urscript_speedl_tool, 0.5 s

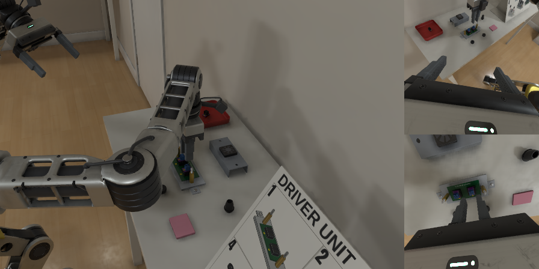R -26 566 691, 0 100 0, 37 0 -93, 23. L -373 401 857, 70 63 -33, -46 5 -88, 110. Camera 1450, 1 59 81, 100 -2 0

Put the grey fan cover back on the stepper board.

speedl(in_tool([0.042, -0.009, -0.003, 0.00, 0.30, 0.00]), a=5) # right
rq_move(126) # right
speedl(in_tool([0.000, 0.000, 0.000, 0.00, 0.00, 0.00]), a=5) # left
rq_move(0) # left
